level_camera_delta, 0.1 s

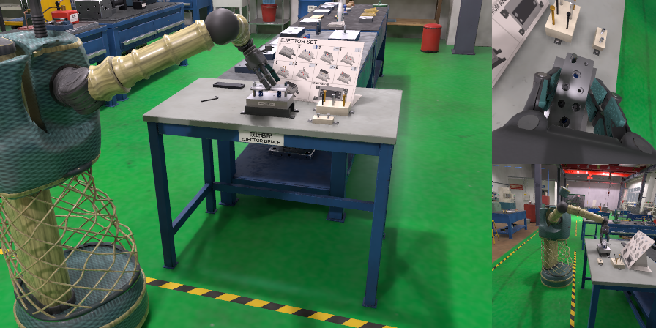R 96 566 2036, 57 80 -19, -32 0 -95, 56. Base. Camera 706, -1 42 91, 100 3 0

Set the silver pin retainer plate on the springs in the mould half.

R499500500500500500514 B500500500
